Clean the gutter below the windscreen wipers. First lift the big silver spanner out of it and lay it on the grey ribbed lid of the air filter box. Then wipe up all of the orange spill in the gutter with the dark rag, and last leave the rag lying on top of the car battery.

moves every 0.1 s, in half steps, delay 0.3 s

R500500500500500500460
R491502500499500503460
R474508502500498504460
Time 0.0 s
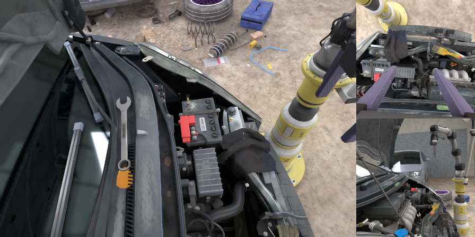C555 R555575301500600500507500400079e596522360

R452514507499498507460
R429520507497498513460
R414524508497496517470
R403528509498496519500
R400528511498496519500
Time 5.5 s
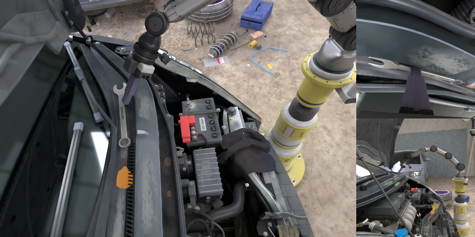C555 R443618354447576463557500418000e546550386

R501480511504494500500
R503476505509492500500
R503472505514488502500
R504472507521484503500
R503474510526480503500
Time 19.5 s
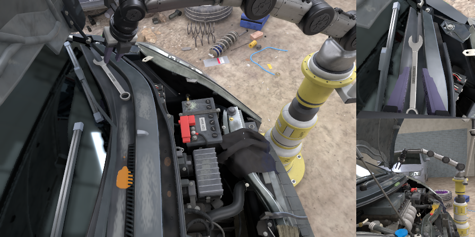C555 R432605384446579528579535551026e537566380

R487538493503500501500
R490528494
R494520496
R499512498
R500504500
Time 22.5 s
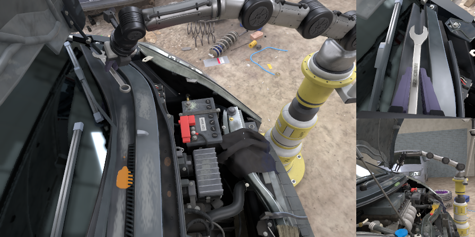C555 R431609383445577532578534553016e537566378

R577480452502516495500
R580496441503520492500
R582504436503522492500
R582504436501522493500
R582504436501522493500
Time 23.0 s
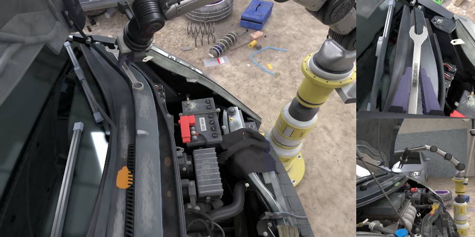C555 R451602371452579539585530543016e549549372

R582502436501522493500
R582504436500522491500
R582504436500522491500
R579506435501522493500
R577512431501520493500
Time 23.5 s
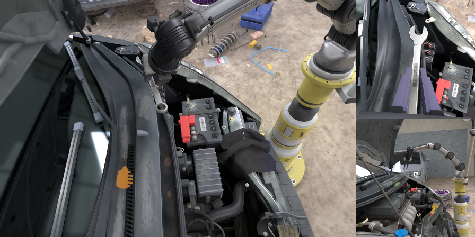C555 R474603354467581548594524524016e557546361

R569526429501516493500
R560538429502514495500
R550554430503510496500
R538562429501506497500
R528570432
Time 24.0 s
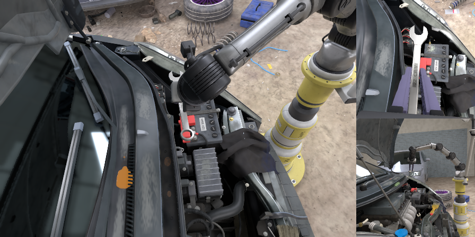C555 R493610335480582553598518508016e561550349

R521574435
R519576436
R519578436
R517580442
R514582452
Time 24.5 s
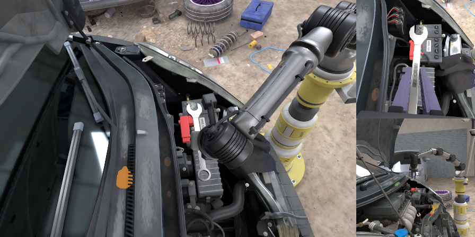C555 R499628318482582554598517507016e561565336

R509582469
R504580482
R503574492
R501566497
R500548500
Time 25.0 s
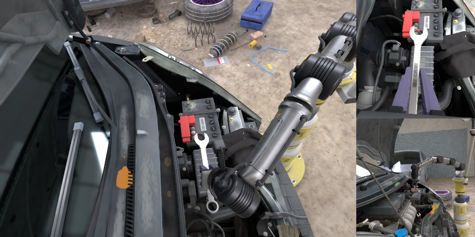C555 R503652307482582554598517507016e561583327

R500530500
R500518500
R500514500
R500508500
hold
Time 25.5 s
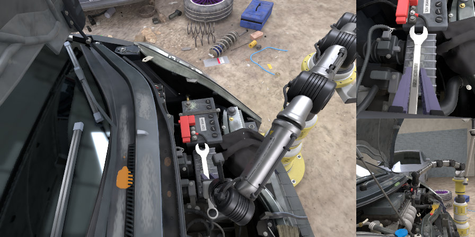C555 R503662307482582554598517507017e560590326

hold
R501502502500500500524
hold
hold
R503506501500500500500
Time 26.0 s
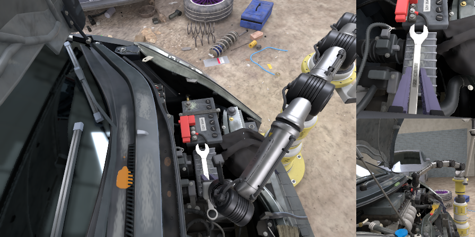C555 R503663307482582554598517507020e560591326

R503506501
hold
R504494500
R505472502
R513446500496506502500
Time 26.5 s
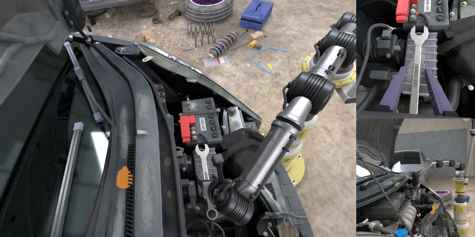C555 R502663307481582553598518507040e560590326

R530432502493516504500
R549438509490524503500
R559454515488528504500
R563474517485532505500
R562488520485534505500
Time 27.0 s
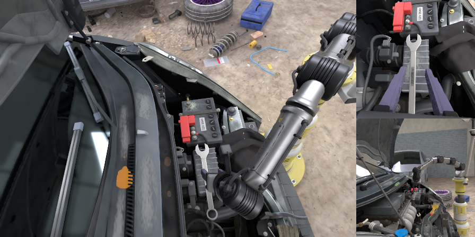C555 R509650308485585551598519496040e563575329

R561498523484532504500e523430528
R561500523484532504500
R561500523485532505500
R561500523485532505500
R559500524484532504500
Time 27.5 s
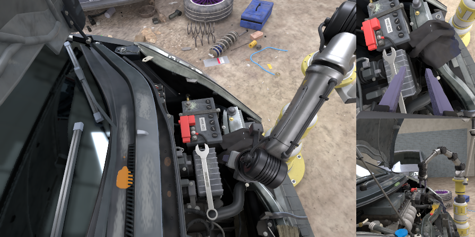C555 R526646314495591541591521464040e570554337

R558500522484532504500
R558500522484532504500
R560500521484532504500
R558500522487532505500
R558500522487532505500
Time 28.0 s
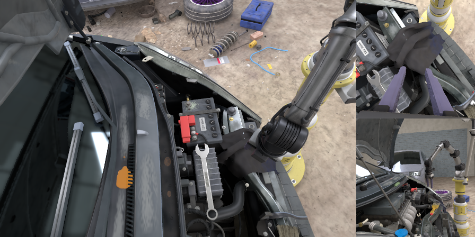C555 R542647320501596527574518435040e579541346

R558504522484532504500
R558508522484532504500
R558516522487532505500
R557524520487532505500
R556538521487532505500
